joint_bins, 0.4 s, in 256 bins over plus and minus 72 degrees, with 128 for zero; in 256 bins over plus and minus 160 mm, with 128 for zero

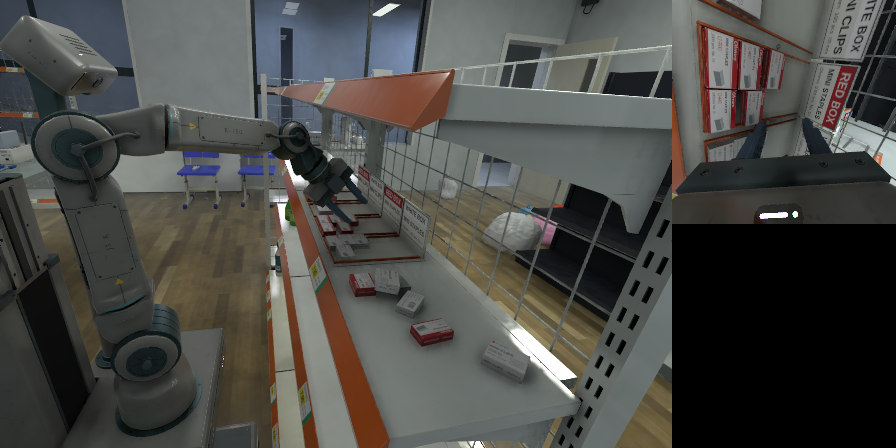R joints -14 -11 9 108 -20 42 -73, 504 143 1023, 70 3 -71, 68 27 68, 52. Torso joints 257. Base. Camera 291 -560 1280, 22 90 -38, 98 -21 5

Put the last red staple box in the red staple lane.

137 126 104 127 157 131 133 120 128 128 128 128
